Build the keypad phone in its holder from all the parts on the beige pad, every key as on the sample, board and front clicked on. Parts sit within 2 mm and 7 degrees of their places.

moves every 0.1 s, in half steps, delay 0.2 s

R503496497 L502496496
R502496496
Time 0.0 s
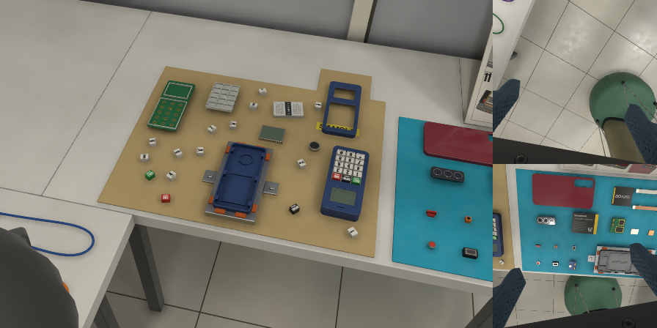C550 R605590382500600500600500508110e704572310 L476596264500600500600500508110e418594166

L503498497 B501500500
R500498494
R500498494 B502499500
R500498492 B503498500
R502496490 B504498500
R500498489 B505499500
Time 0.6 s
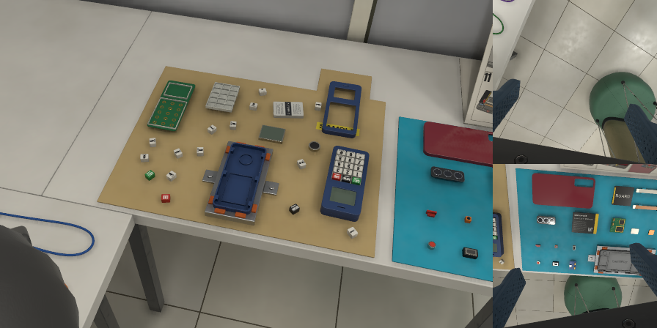C550 R605590381500600500600500508110e704572311 L476597264500600500600500508110e418594166

R498496486 B505498500
R496496484 B506498500
R501496483 B507497500
R499498484 B507497500
R498498483 B508497500
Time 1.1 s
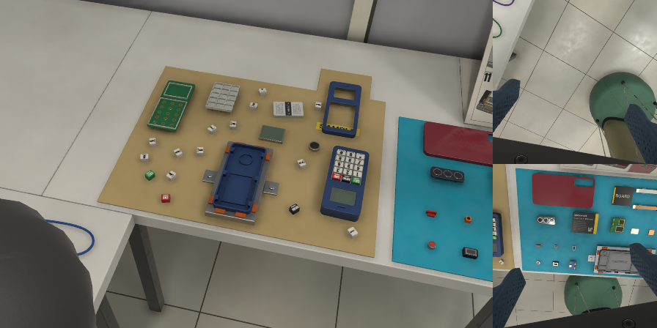C550 R605590381500600500600500508110e706572313 L477597267500600500600500508110e419595169

R497496479 B509497500
R497496479 B510496500
R497498479 B510496500
R498496477 B510496500
R495496474 B511496500
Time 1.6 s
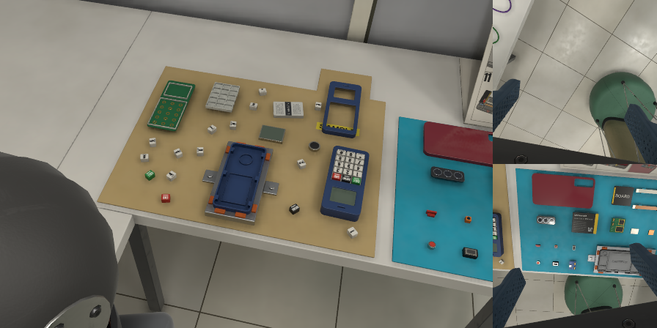C550 R605590381500600500600500508110e708573317 L478596272500600500600500508110e420594174

R494496473 B512496500
R494498473 B512495500
R494500473 B513495500
R495496472 B514495500
R494498470 B513495500
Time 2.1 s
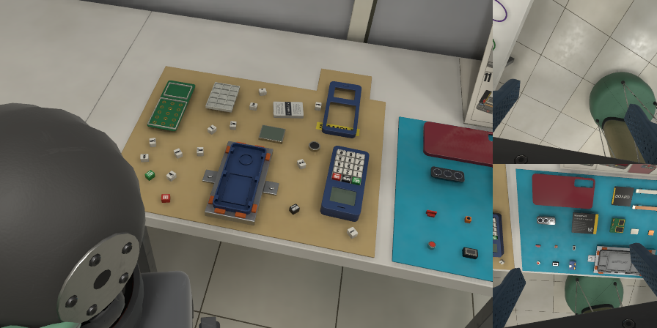C550 R605590381500600500600500508110e711574323 L480597278500600500600500508110e422594180

R491496467 B514495500
R493496469 B515494500
R494498470 B515494499
R494500467 B515494500
R493498466 B516494500
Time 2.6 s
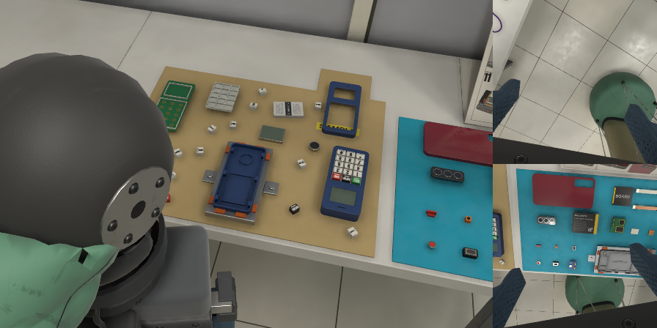C550 R605590382500600500600500508110e714574331 L482596285500600500600500508110e424594187

R492496464 B516494500
R492496464 B516494500
R492496464 B516494500
R493496466 B516494500
R494496464 B517494500
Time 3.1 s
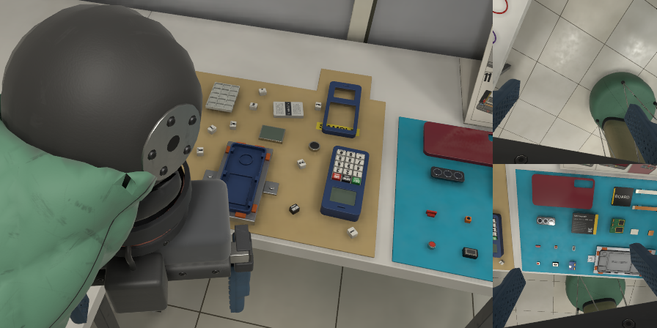C550 R605590382500600500600500508110e718575339 L485596294500600500600500508110e426594196

R492498464 B517493500
R492498464 L501496499 B517493500
R493498463 B517494500
R493496463 B517494499
R490496463 B517493499
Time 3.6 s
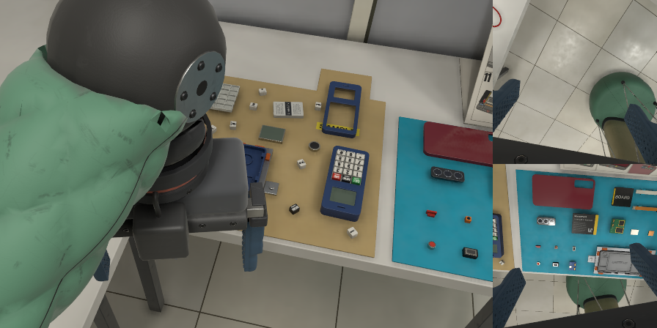C550 R605590382500600500600500508110e720575348 L487596303500600500600500508110e429594205

R493498466 B516494500
R493498463 B516494500
R492498464 B517494500
R491496467 B516494500
R491498467 B516494500
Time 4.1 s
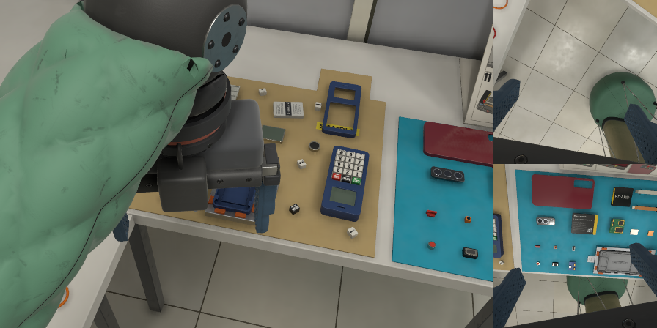C550 R606590382500600500600500508110e723576357 L490596312500600500600500508110e432594214

R493496463 B516494500
R493496466 B515494500
R493496469 B515494500
R494498467 B515494500
R494498470 B515494500
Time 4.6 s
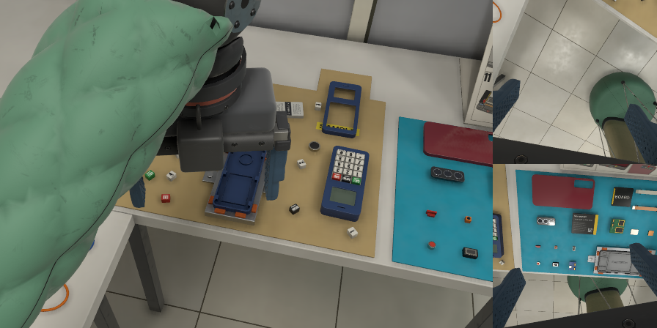C550 R605590382500600500600500508110e724576366 L493596321500600500600500508110e434594223

R494498470 B515494500
R494498470 B514495500
R494496470 B513495500
R493496471 B513495500
R495496472 B512495500
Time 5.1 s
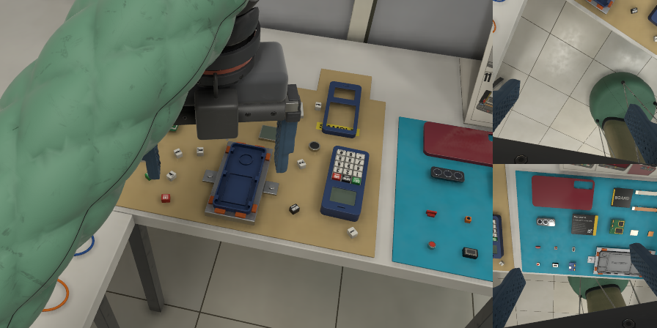C550 R606590382500600500600500508110e725576374 L495596329500600500600500508110e437594231

R495498474 B512496500
R495496474 B511496500
R495498477 B510496500
R495498477 B510496500
R497496479 B510496500
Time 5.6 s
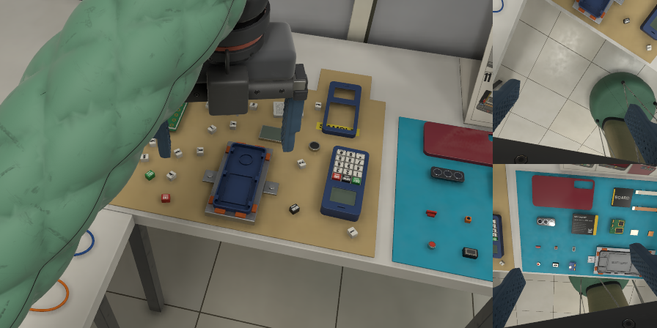C550 R606590382500600500600500508110e725575381 L497596336500600500600500508110e438594238

R498496483 B509497500
R499496482 B508497500
R498498483 B507497500
R498498483 B507497500
R499498484 B506498500
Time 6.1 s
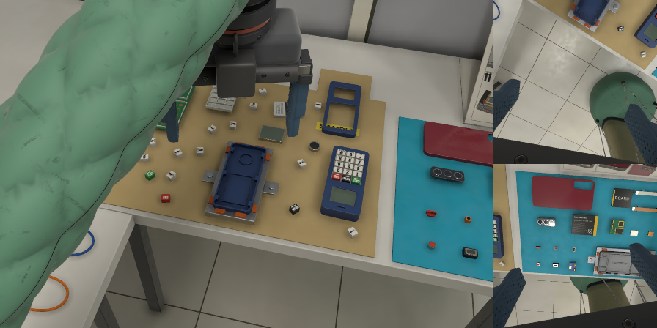C550 R606590383500600500600500508110e725575387 L498596341500600500600500508110e440594243

R499498487 B505498500
R498496489 B505498500
R500496492 B504499500
R502496493 B503499500
R502498493 B502499500
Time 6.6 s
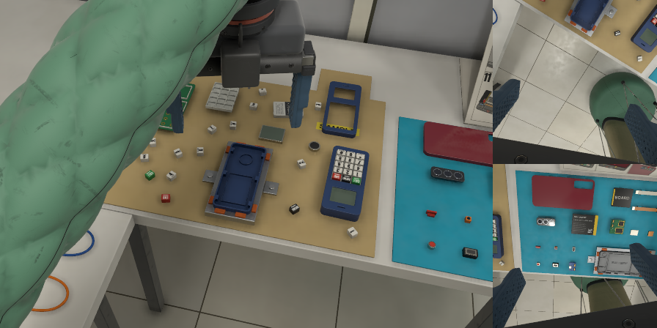C550 R606590382500600500600500508110e725575390 L499596344500600500600500508110e441594246

R502496493 B502499500
hold
hold
hold
L501498499
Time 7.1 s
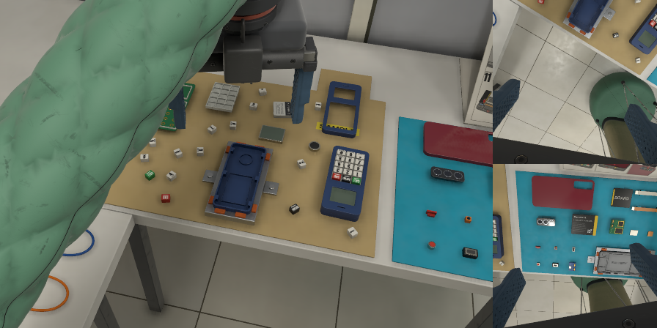C550 R606590383500600500600500508110e725575391 L500596345500600500600500508110e441594247

L507506510
L512516527
L518526543500502500500
L520532555
L523536560501502501469e516328526
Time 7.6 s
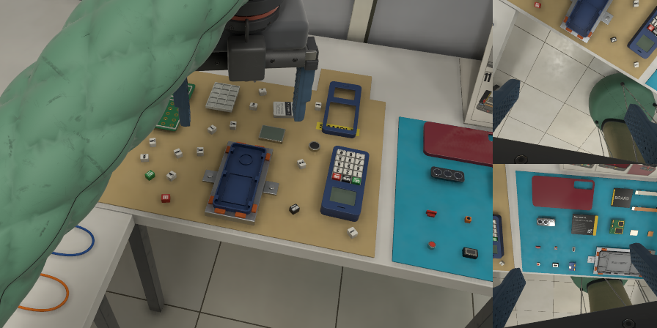C550 R606590383500600500600500508110e725575391 L501599349500600499600500508110e441588247

L526540566503502500500e526340549
L525544572
L527548576501504499500
L528552580
L530552586503504500500
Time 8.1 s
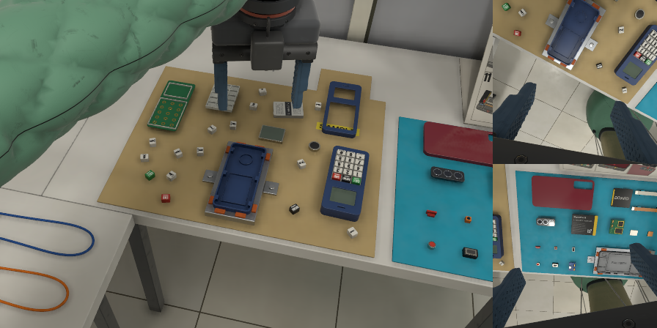C550 R606590383500600500600500508110e725575391 L506611367500600499600500506079e445548255

L533556589
L534558593
L536560595501504499500
L533558592e547496625
L533556589
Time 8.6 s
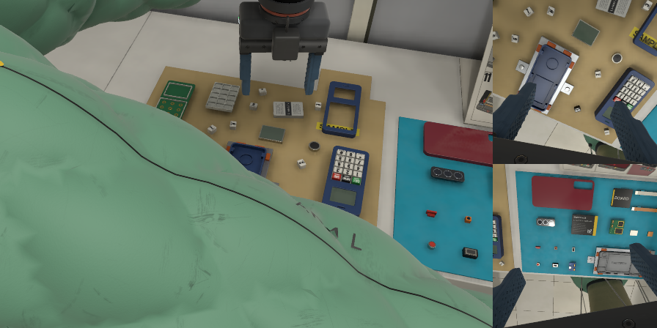C550 R606590383500600500600500508110e725575391 L514627391499600499600501504079e457528283

L529550579504502499500
L524538565504504499500
L518528549
L516520535
L510510520
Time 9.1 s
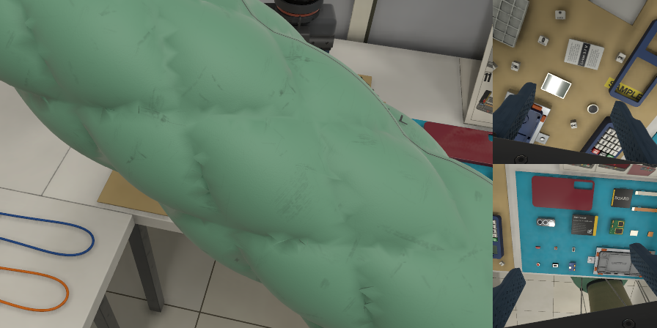C550 R606590383500600500600500508110e724575392 L521640412500600500600500501079e468527309

L505502509
hold
hold
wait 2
L503496497
L504492496
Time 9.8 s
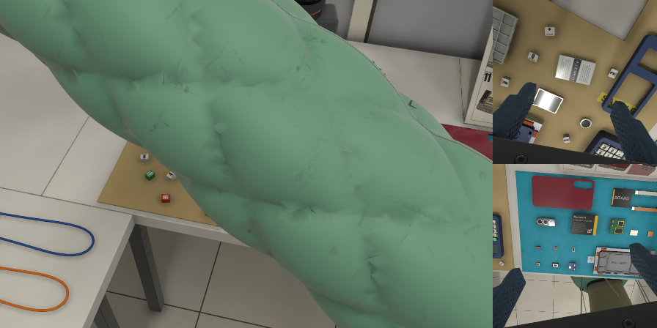C550 R606590383500600500600500508110e725574391 L522643416500600500600500501079e471528315

hold
hold
hold
L500504500499502501500
L500514503
L500532506
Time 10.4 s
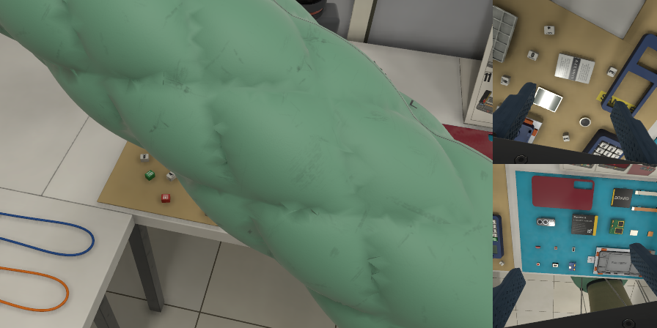C550 R606590383500600500600500508110e725575391 L522643416500600500600500500079e471528315

L501544507500500500485
L500548506
L500542503
L500528500
L501516499
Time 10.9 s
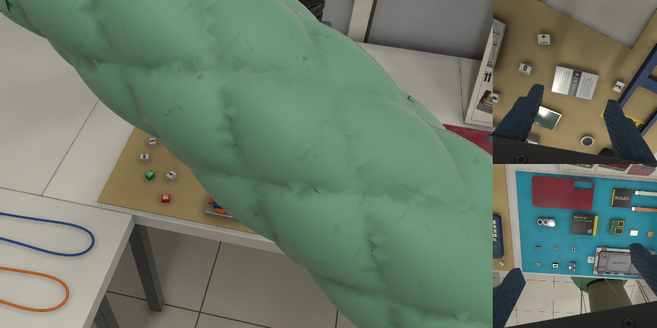C550 R606590383500600500600500508110e725575391 L522653418500600499600500500064e472532320

L503506497500502500500
hold
hold
hold
L501506499
L501516499
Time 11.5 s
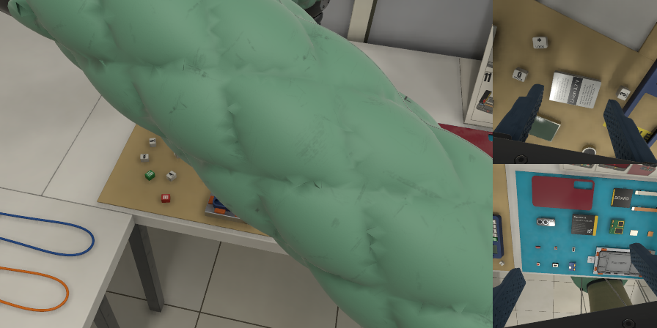C550 R606590383500600500600500508110e725574391 L522657418500600499600500499064e473534322

L500520497
L501518499
L501512499
L503506497
hold
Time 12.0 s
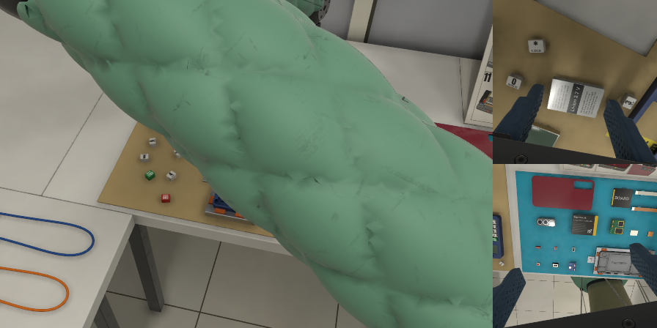C550 R606590383500600500600500508110e725574391 L522662418500600499600500499064e473536324

L502498496501500501487
L501496499
L501496499
hold
L501494499
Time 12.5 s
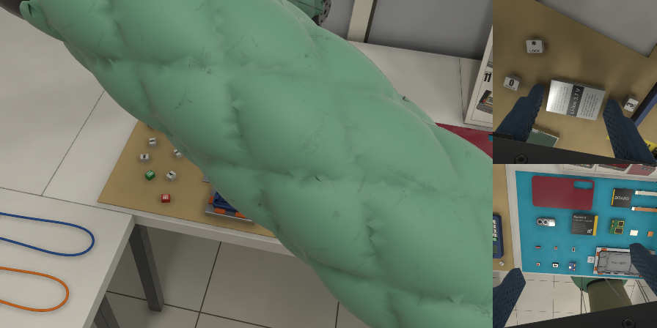C550 R606590383500600500600500508110e725574391 L522663418500600500600500499054e473536324

L501482499
L500468494500502500500
L495450483500514500500
L488438470500528500500
L479444454500548500500
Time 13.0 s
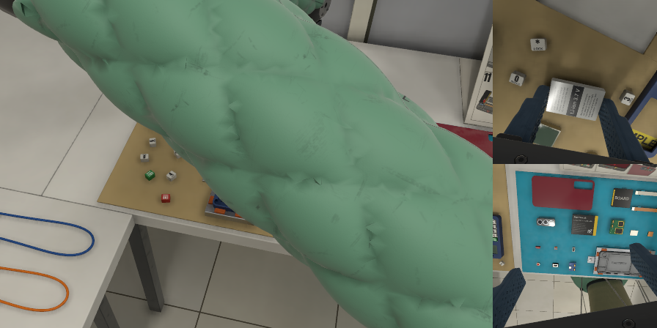C550 R606590383500600500600500508110e724574392 L521659417500600500600500497054e473535323

L473464438500566500500
L467482429500574500500
L467492429500574500500
L467496429499574501500
L467498429499576501500e459542437
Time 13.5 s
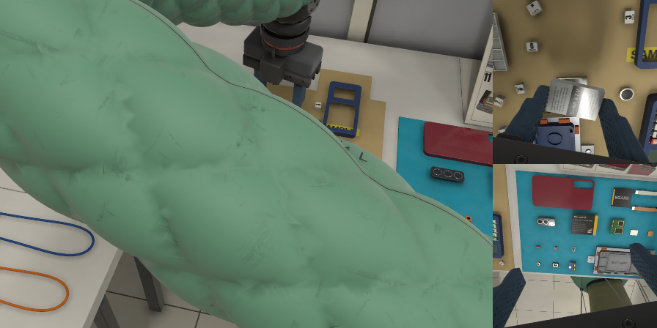C550 R606590383500600500600500508110e724574391 L515649403500600501585500447054e462535305

L467496429499576501500e460548433
L468496426500576500500
L469496431500572500500
L470498432499572501500
L474502440499564501500
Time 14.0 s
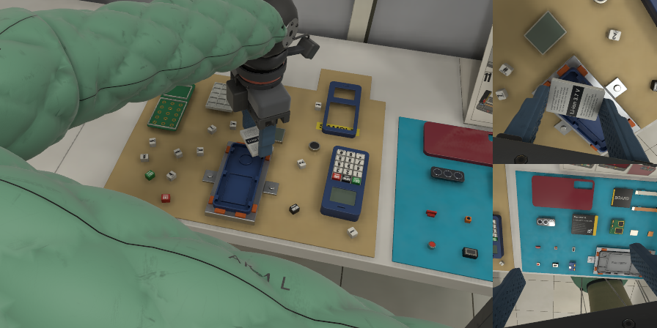C550 R606590383500600500600500508110e725575391 L506649385500600501531501405054e450547283

L478508447499556501500
L482516460500542500500
L487524471500528500500
L494524484499514501500
L499518493
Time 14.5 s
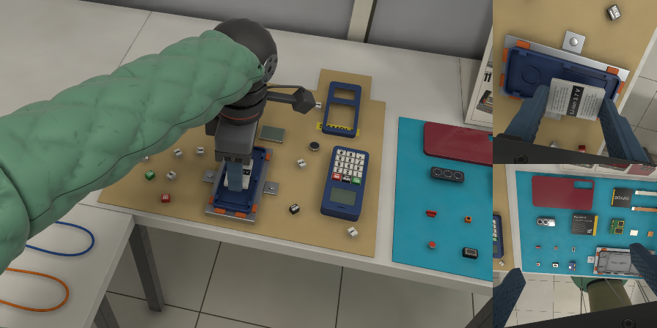C550 R606590383500600500600500508110e725575391 L500652371500600501482501402054e443561264

L503506497
hold
hold
hold
L503498497501500499500
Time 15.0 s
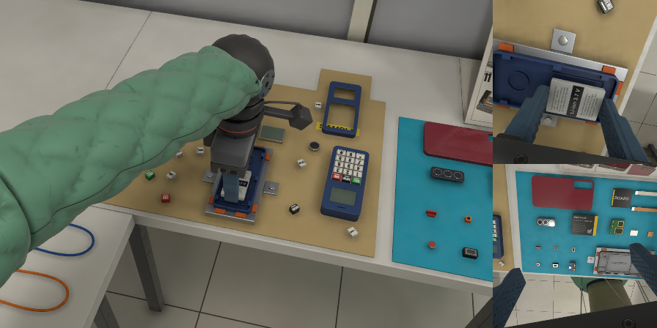C550 R606590383500600500600500508110e725575391 L499656370500600500478500403054e443563263

L504500499
L503504497
L503508497
L501508499
L501506499
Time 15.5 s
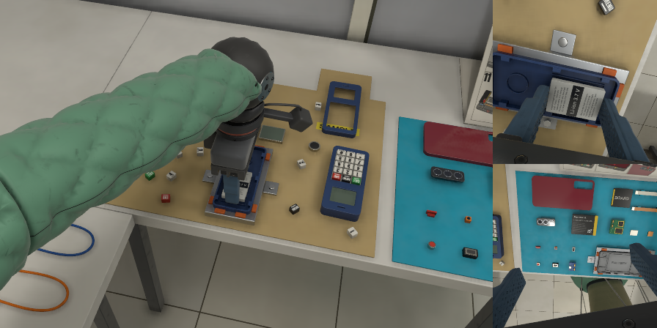C550 R606590383500600500600500508110e725575391 L499657370500600500478500403054e443563263

hold
hold
hold
hold
L500496497500500500504
hold
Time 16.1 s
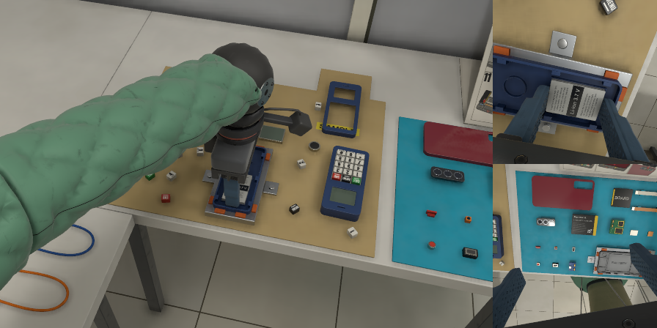C550 R606590383500600500600500508110e725575391 L499659370500600500478500403054e443563264

L503494497
L503482497
L506468500500494500500e501492507
L518460511500476500500
L534460523500454500473
L551470535500434500500
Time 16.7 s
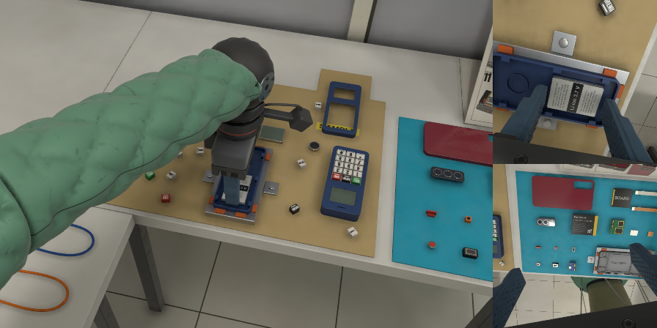C550 R606590383500600500600500508110e725575391 L500656371501600500479500402058e443564263

L559486541500424500500e533430595
L560496545500418500500e538436601
L559498543500418500500e541442598
L559496541500420500500e544452595
L563494542500418500500e547458595
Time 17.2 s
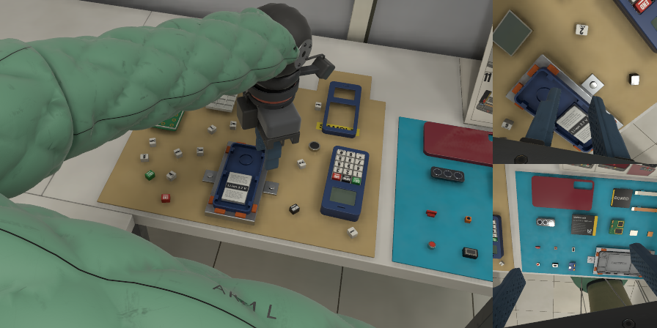C550 R606590383500600500600500508110e725575391 L512651380500600500538500407031e449548281

L559498541501420499500e547468590
L555502539501424499500
L545510532500440500500
L536516524500454500500
L519520512501472499500
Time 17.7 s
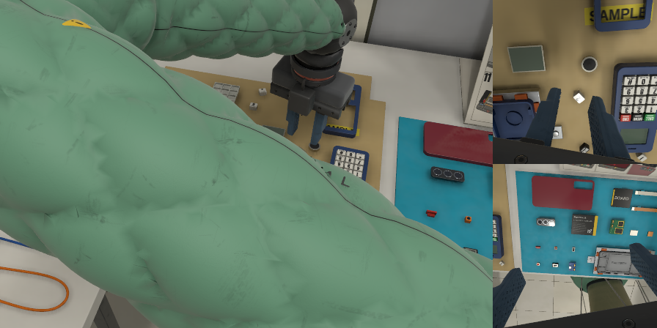C550 R606590383500600500600500508110e725575391 L527652392500600500590500456031e460536302

L508518503501488499500
L503510497
hold
L501496499
hold
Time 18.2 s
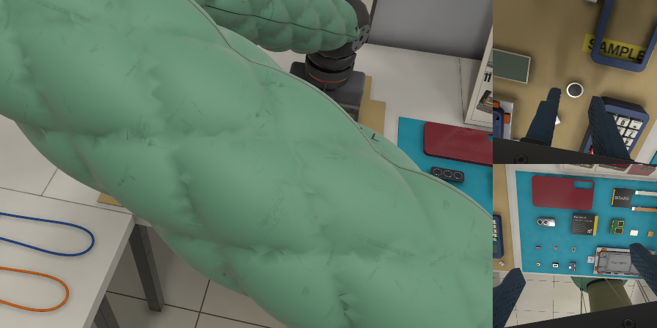C550 R606590383500600500600500508110e724574391 L532657396500600500598500478031e465535310

L501498499
L501508499
L501518499
L501522499
L501518499
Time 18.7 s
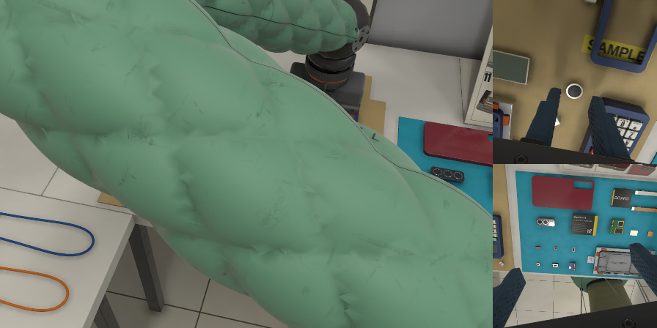C550 R606590383500600500600500508110e725575391 L532657396500600500597500478031e465535311

L501514499
L501506499
L501500499
L501498499500500500487
hold
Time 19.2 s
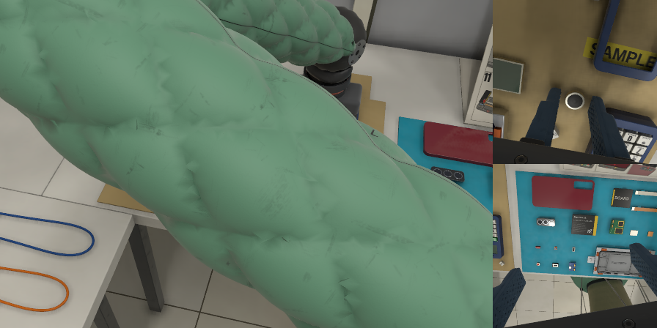C550 R606590383500600500600500508110e725575391 L532663396500600500598500478031e466537313

hold
hold
L501494499
L500482497
L499466496
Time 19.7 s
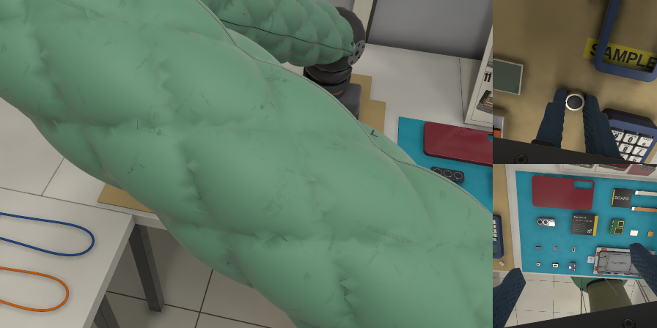C550 R606590383500600500600500508110e725575391 L532663396500600500597500478019e466537313

L483444491
L460432483
L426446470e458514425
L402470462e450536416
L402496462e456546429
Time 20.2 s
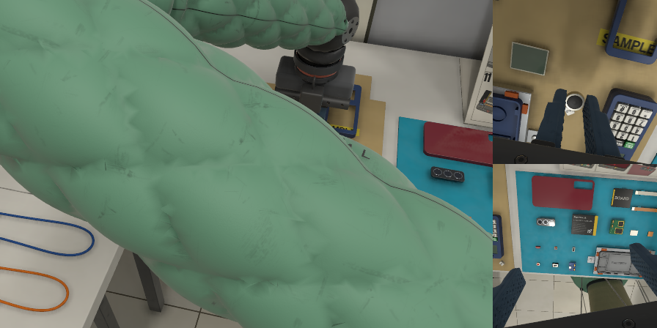C550 R606590383500600500600500508110e724574392 L525651394500600500597500478019e462535305

L416510468
L440526476
L464534487
L483530494
L496518496
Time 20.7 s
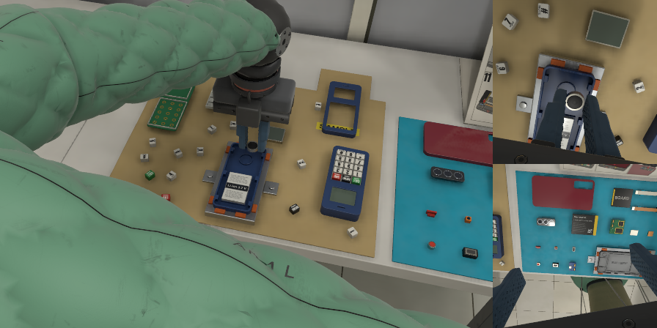C550 R606590383500600500600500508110e725575391 L504654386501600500597499478019e451545284

L502508496
hold
hold
hold
L501500499
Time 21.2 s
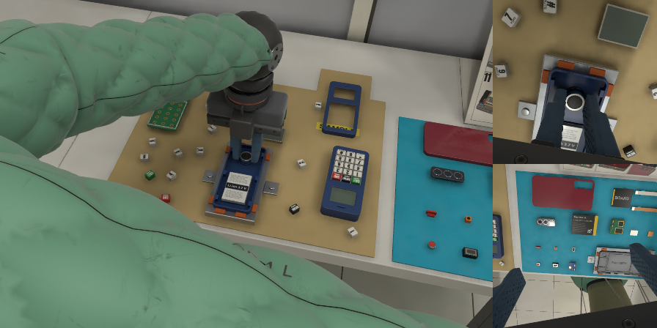C550 R606590383500600500600500508110e725575391 L503658385500600500598500478019e450546284

L500502500
L500504500501500499500
L501502499
hold
hold
L503496497500500500505
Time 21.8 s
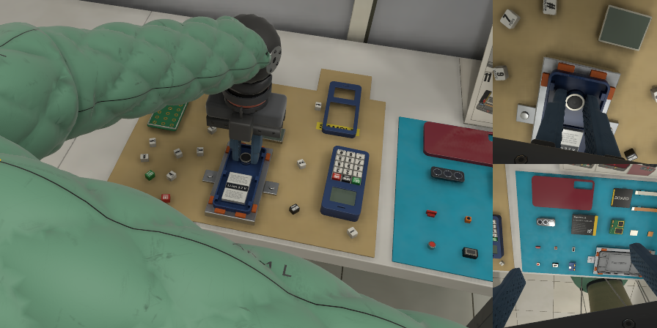C550 R606590383500600500600500508110e725575391 L503659386501600500597499478019e450547284

hold
hold
hold
L501494499
L501484499
L499472501
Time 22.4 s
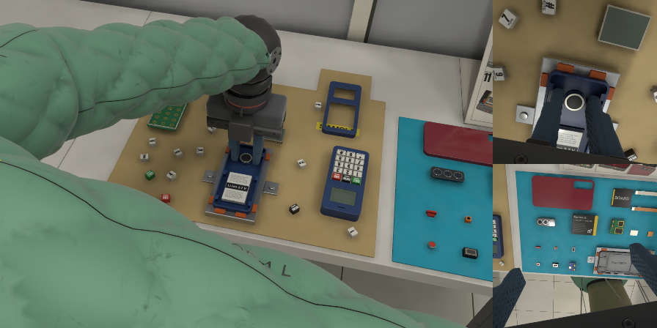C550 R606590383500600500600500508110e725575391 L503660386501600500597499478024e450547284

L484458515
L466454534501500501540
L445466556
L429484574499498501500
L420496582
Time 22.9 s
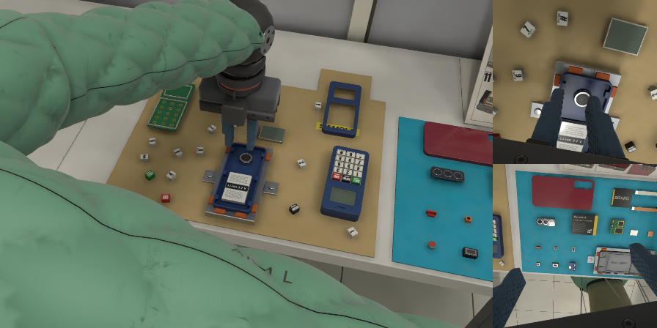C550 R606590383500600500600500508110e725575391 L499652389501600501597499478024e450545283

L420498582
L423496576e523508566
L431496569e521514565
L448504553
L460512539
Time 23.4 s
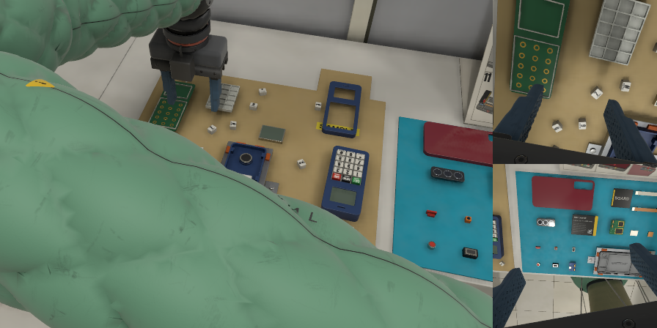C550 R606590383500600500600500508110e725575391 L478651410501600499598499479064e455544296

L478518520
L493516507
L501508499
hold
L501494499501500501500
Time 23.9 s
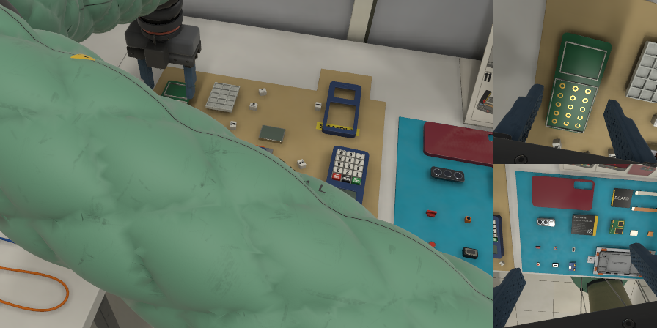C550 R606590383500600500600500508110e725575391 L469655419501600500598499478064e457546304

hold
L502498496
L502506496
L502516496
L502520496
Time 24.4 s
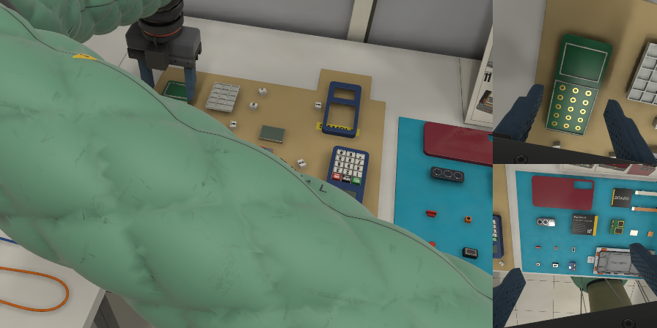C550 R606590383500600500600500508110e725575391 L469656420500600500598500478064e457546304

L502518496
L503512497
L503504497e516496529
Le514496527
L501494499500500500481
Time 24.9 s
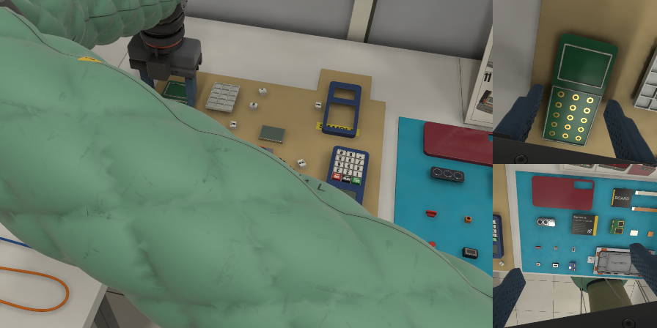C550 R606590383500600500600500508110e725575391 L469661419500600500598500478064e458548305

hold
hold
hold
hold
hold
